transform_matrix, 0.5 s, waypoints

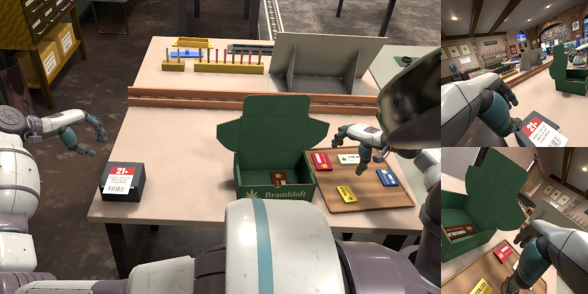R 765 -164 902, 23 7 -97, 85 47 24, 96, tips 21 0 154, 30 115 155, 6 116 155. L 692 613 975, 15 -45 -88, -85 39 -34, 32, tips 21 -32 153, 30 -84 155, 6 -84 154. Base. Camera -138 244 1686, 76 0 -65, 2 -100 3
right matrix: -0.469 0.852 0.233 0.765 0.881 0.467 0.068 -0.164 -0.051 0.237 -0.970 0.902; gripper: 0.096; thumb: 0.021 0.000 0.154; index: 0.030 0.115 0.155; middle: 0.006 0.116 0.155
left matrix: -0.498 -0.854 0.148 0.692 -0.802 0.390 -0.452 0.613 0.329 -0.344 -0.880 0.975; gripper: 0.032; thumb: 0.021 -0.032 0.153; index: 0.030 -0.084 0.155; middle: 0.006 -0.084 0.154
base: 0.000 0.000 0.000

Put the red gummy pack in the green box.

right matrix: -0.086 0.996 -0.007 0.859 0.993 0.087 0.082 -0.136 0.082 0.000 -0.997 0.867; thumb: 0.021 -0.001 0.154; index: 0.030 0.116 0.155; middle: 0.006 0.115 0.155
left matrix: -0.498 -0.854 0.147 0.692 -0.802 0.390 -0.453 0.613 0.329 -0.344 -0.879 0.975; thumb: 0.022 -0.032 0.153; index: 0.030 -0.084 0.154; middle: 0.006 -0.085 0.154
